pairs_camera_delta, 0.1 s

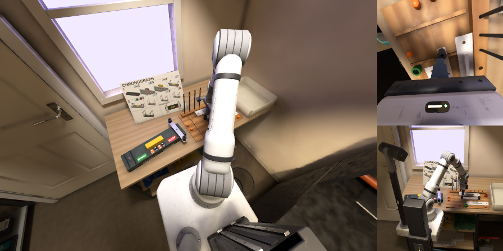R 137 -91 914, -5 61 79, -33 -76 56, 0. Base. Head -23 54. Camera 776, 0 -59 -81

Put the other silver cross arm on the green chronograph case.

position x=+19 y=-19 z=+0 rotation rx=+0.0 ry=-2.1 rz=-2.8 grip=+40 | base forward=+0 left=+0 turn_left=+0.0
